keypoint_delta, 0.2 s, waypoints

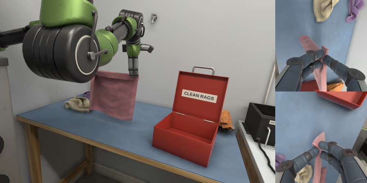R -7 114 745, 9 97 22, -5 23 -97, 0, tips 0 -13 144, 12 3 146, -12 3 146. L -230 115 800, 19 88 43, 36 -47 81, 0, tips 0 12 145, 12 -2 147, -12 -3 147. Base. Camera 397, 2 25 97, 100 -7 0

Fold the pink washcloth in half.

R501501501500500499500500499t500522488i500481490m500482490 L500501500t500475486i500520489m500520489 B500500500
